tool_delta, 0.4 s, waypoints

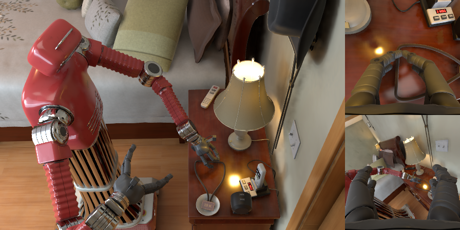R -144 945 593, 48 19 85, 76 40 -52, 126, tips 18 -74 147, 18 74 147, -18 74 147, -18 -74 147. L 101 1476 944, 55 81 -21, -10 -19 -98, 0, tips 18 5 146, 18 -6 147, -18 -32 147, -18 31 147. Camera 2263, -6 76 64, 100 7 0

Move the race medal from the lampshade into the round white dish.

R500500500 L503502468500500500542t500525500i500476499m500503499r500497499
